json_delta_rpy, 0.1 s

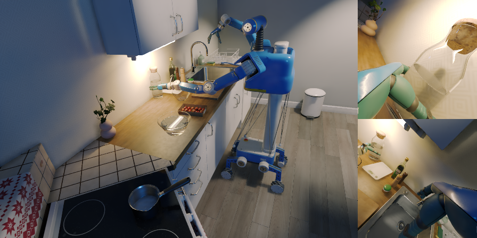R 496 -220 381, 0 0 -100, 100 0 0, 96, tips 15 -12 123, 21 106 124, 4 106 125. L 899 286 105, 91 -39 -15, -39 -92 0, 96, tips 15 18 121, 21 -110 122, 4 -109 124. Base. Camera -226 1833 825, 44 -74 -50, -88 -45 -11

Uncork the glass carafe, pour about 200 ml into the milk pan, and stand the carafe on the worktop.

{"left": {"index": {"index_x": 0.1, "index_y": -1.3, "index_z": -0.4}, "middle": {"middle_x": 0.0, "middle_y": 2.0, "middle_z": 0.0}}}
